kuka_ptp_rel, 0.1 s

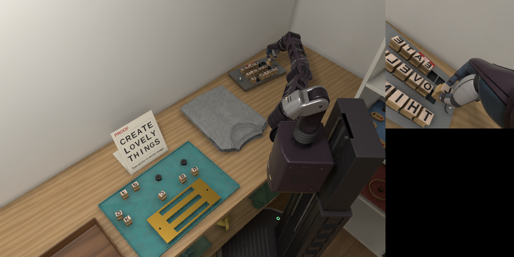R joints 112 119 -86 34 84 -62 -34, 8 -785 82, 0 0 -100, 55 -83 -1, 7, tips 13 25 105, 13 51 106, 5 37 55, -8 36 48, -18 34 44. Torso joints 593. Base. Camera 384 696 1246, 1 -65 -76, -100 -3 1

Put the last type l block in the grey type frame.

PTP_REL {A1 0.36, A2 0.29, A3 -0.32, A4 0.39, A5 -0.09, A6 0.32, A7 0.05}
GRIP(0.0)
